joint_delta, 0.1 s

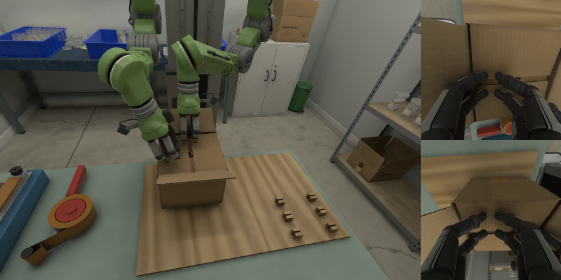R joints 3 -27 81 49 153 130 -44, 470 -135 966, 1 34 -94, -100 2 0, 12, tips 19 -14 146, 18 14 147, -18 14 146, -18 -14 147. L joints -46 -23 67 66 126 129 -3, 387 -76 956, 18 0 -98, 98 -2 18, 11, tips 19 14 146, 18 -13 146, -18 -12 146, -18 14 147. Torso joints 798. Base. Camera 909 -132 1365, -76 19 -62, 19 98 7

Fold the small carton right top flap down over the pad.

R502501500500500500498501t500500500i500500500m500500500r500500500 L500501488503509488510505t500500500i500495501m500497501r500500500 B500500500
